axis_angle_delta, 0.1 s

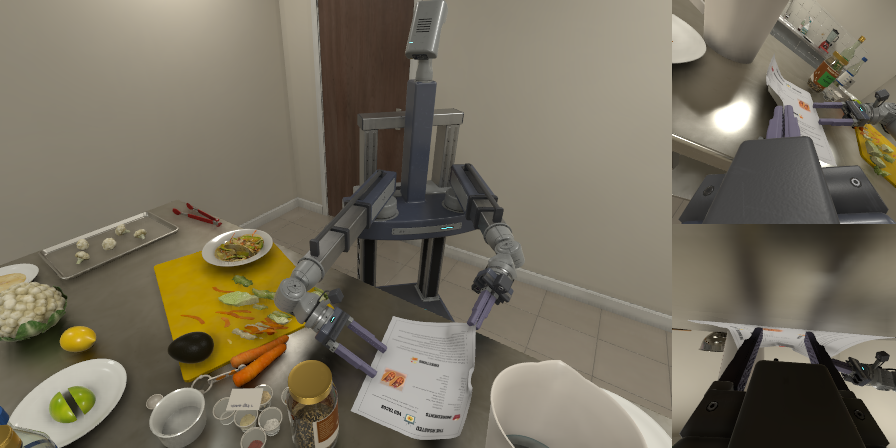R 744 -345 914, 47 75 -47, -85 53 0, 59. L 725 -118 970, 67 -70 -24, -45 -64 62, 2. Camera 1238 -474 1533, -87 9 -48, 12 99 -3

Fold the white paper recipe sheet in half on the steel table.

right position: 0.0 0.0 -0.3; rotation: -0.88 0.43 0.22 0.6; gripper: 6.0
left position: -0.5 -0.6 0.7; rotation: 0.55 -0.83 -0.09 10.6; gripper: 0.0
